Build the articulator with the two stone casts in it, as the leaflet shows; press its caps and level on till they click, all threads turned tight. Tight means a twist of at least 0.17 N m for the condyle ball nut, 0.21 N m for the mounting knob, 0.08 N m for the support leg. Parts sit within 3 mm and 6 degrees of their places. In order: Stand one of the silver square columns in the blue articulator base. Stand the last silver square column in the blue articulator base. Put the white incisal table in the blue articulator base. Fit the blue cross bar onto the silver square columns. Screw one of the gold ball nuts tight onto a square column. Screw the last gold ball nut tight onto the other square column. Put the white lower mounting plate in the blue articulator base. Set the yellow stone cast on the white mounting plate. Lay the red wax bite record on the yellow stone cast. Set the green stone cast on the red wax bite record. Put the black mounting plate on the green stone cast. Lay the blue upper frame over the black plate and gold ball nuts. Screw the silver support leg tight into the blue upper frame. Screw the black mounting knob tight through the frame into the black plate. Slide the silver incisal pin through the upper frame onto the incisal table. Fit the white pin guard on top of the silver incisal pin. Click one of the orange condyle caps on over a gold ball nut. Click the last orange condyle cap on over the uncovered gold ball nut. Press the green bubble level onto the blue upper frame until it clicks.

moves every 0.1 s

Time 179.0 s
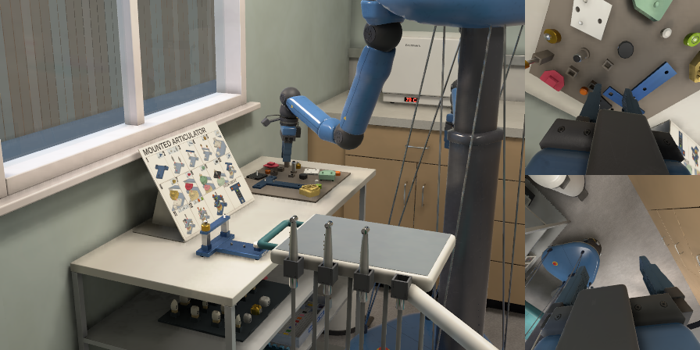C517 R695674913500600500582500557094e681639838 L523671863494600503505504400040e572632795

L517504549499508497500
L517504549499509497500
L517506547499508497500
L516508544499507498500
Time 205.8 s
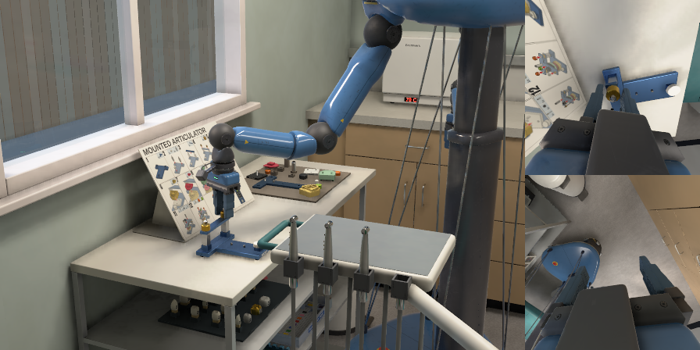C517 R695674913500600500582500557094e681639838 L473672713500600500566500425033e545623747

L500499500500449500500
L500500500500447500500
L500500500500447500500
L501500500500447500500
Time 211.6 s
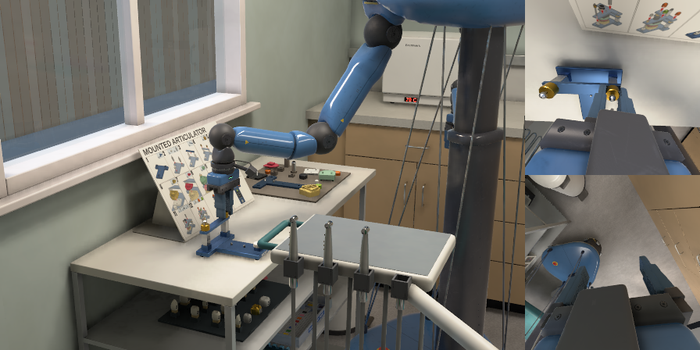C517 R695674913500600500582500557094e681639838 L474672713500600500554500584024e545623746

L499500500500551501500
L499500500500550501500
L499500500500550501500
L499500501500551501500
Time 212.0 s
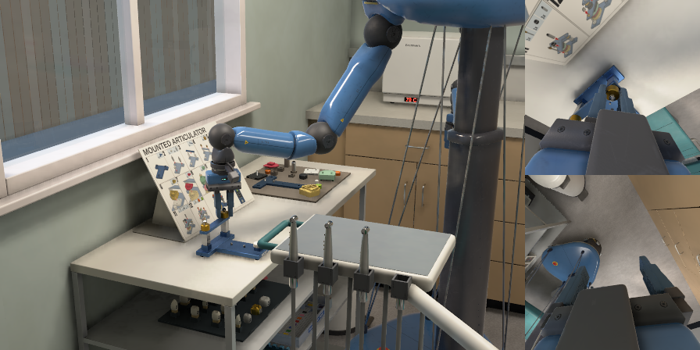C517 R695674913500600500582500557094e681639838 L473672713501600501599499512024e545623746

L500500501500547501500
L500500500499529501500
L500500500499510500500
L500500500500502500500
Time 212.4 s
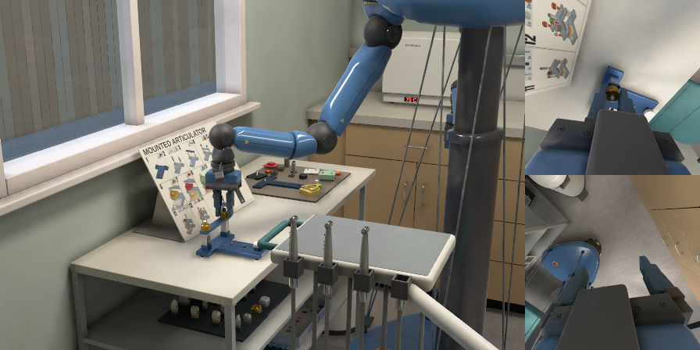C517 R695674913500600500582500557094e681639838 L473672713500600500597500477024e545623747

hold
L500500500500501500516
hold
hold
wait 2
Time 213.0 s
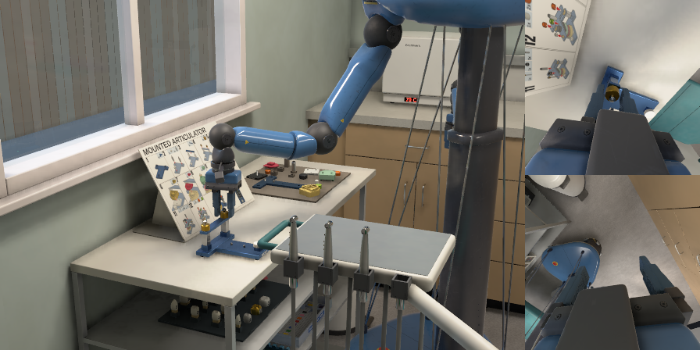C517 R695674913500600500582500557094e681639838 L473672713500600500597500476038e545623747

hold
L500499500
L500491500
L501483502
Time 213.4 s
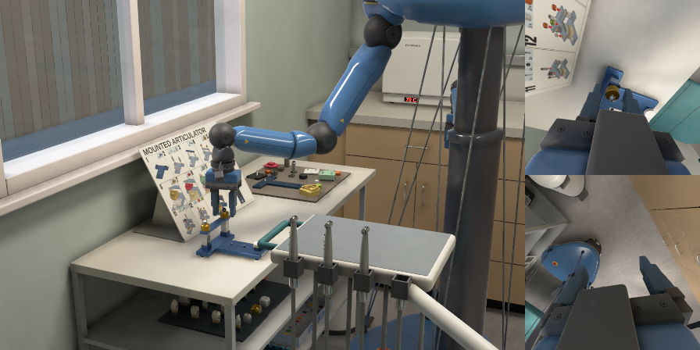C517 R695674913500600500582500557094e681639838 L473670713500600500597500476040e545623747

L505477511500499501500
L510476523500499502532
L515484536500500503500
L520496546501500504500
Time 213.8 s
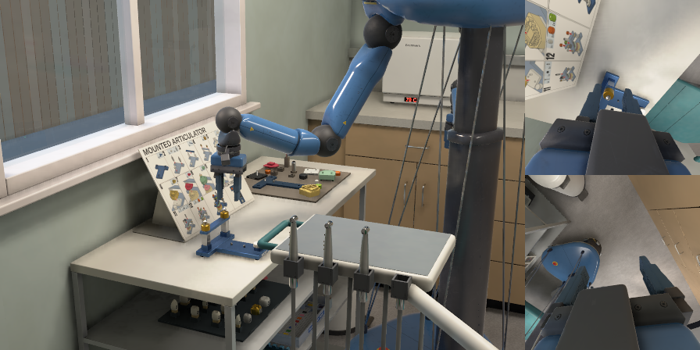C517 R695674913500600500582500557094e681639838 L476662720498600499597502477040e550627751

L522502550501499504500
L522504550501499504500
L521505549501499504500
L521505549502499503500
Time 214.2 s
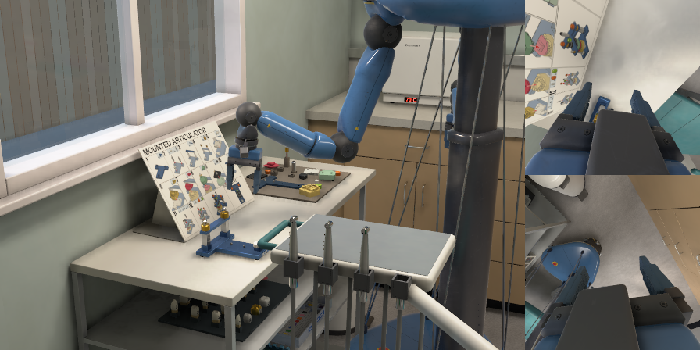C517 R695674913500600500582500557094e681639838 L487663745490599500597510478072e565635762

L521504549502499503500
L521504550502500503500
L522504550502500503500
L522504549502499502500
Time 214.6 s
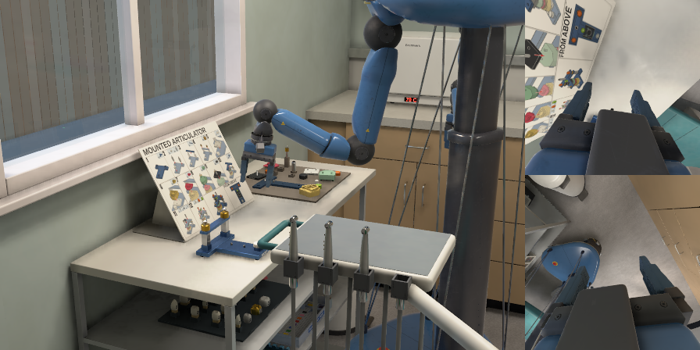C517 R695674913500600500582500557094e681639838 L496664767485599502597515479072e579638768

L522504549503499501500
L522505549503500501500
L522505550
L522504550502500500500
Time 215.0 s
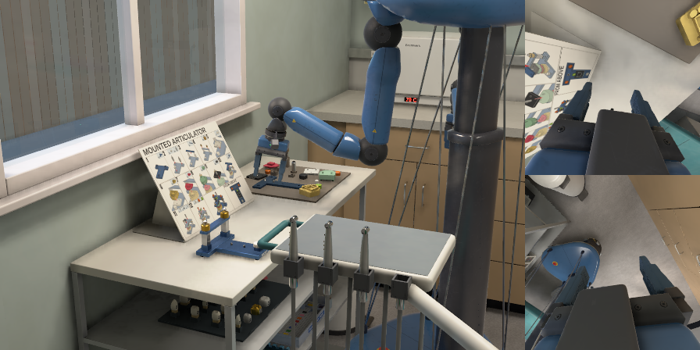C517 R695674913500600500582500557094e681639838 L506666789483598504596518480072e588639769

L522504550502499499500
L522504549502499499500
L522504549502500498500
L523504550
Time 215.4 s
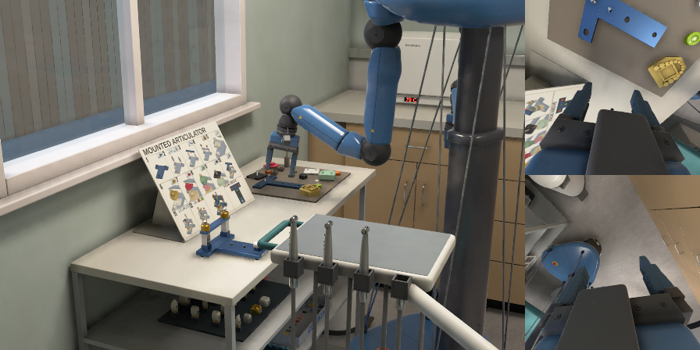C517 R695674913500600500582500557094e681639838 L515667808484598506597517481072e590639769

L522504550501499497500
L522505549501499496500
L523505549500500496500
L523504549499500496500
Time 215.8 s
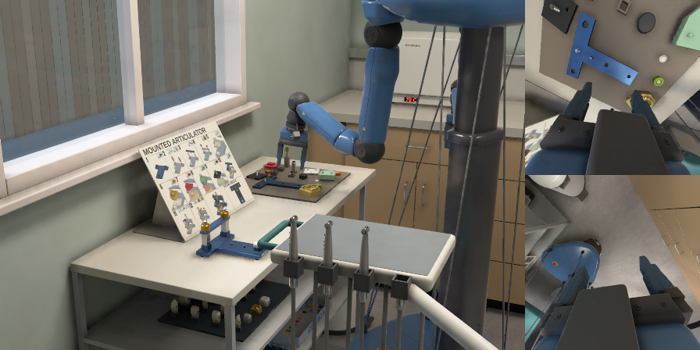C517 R695674913500600500582500557094e681639838 L525669830488599506597513482072e585638775

L523503550499499496500
L523504550499499495500
L523504549499500495500
L523504549499500496500
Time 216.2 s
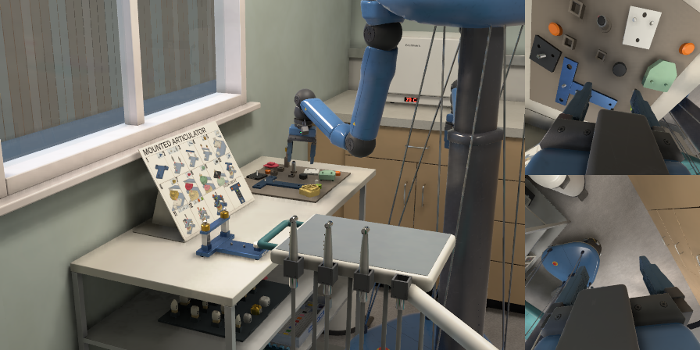C517 R695674913500600500582500557094e681639838 L536671852494600504598507483072e580636787

L522507548499499497500
L521510545498499497500
L517516536499500497500
L511520525500500498500
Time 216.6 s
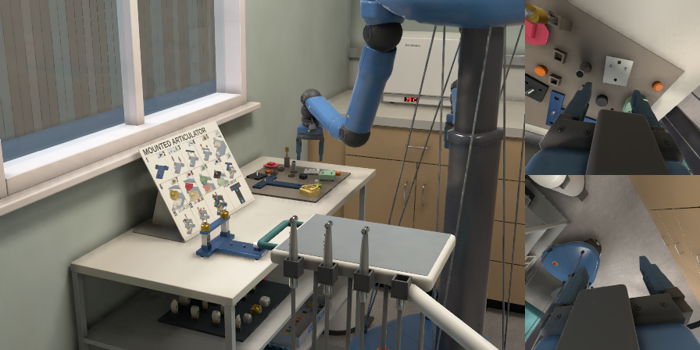C517 R695674913500600500582500557094e681639838 L546676874499600500599501483072e578632801

L506518513
L503514505
L501508501
L500504500500500500500
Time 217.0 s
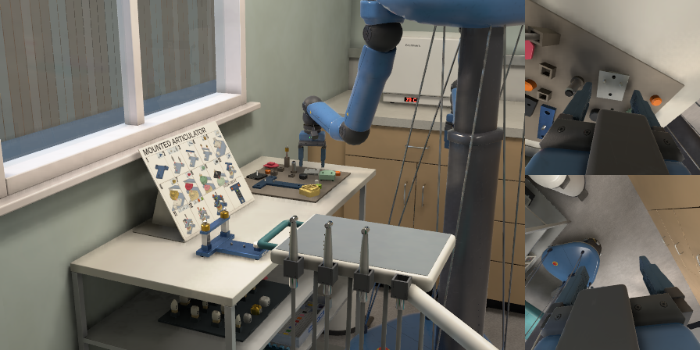C517 R695674913500600500582500557094e681639838 L548683877500600500599500483072e578631803

hold
hold
hold
L499506500
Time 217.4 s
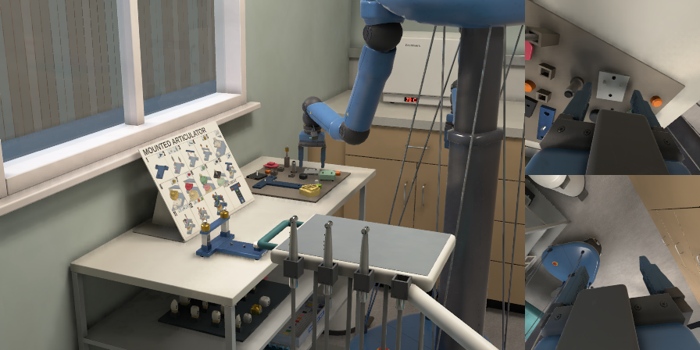C517 R695674913500600500582500557094e681639838 L548684877500600500599500483072e578631803

L499512501
L500512501
L500510500
hold
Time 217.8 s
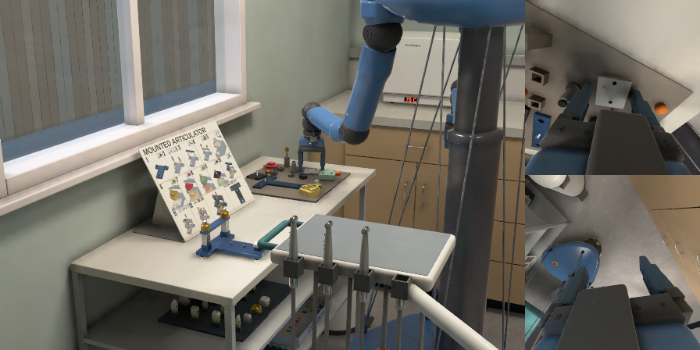C517 R695674913500600500582500557094e681639838 L548688878500600500599500483072e578631803

hold
L500500500500500500478
hold
hold
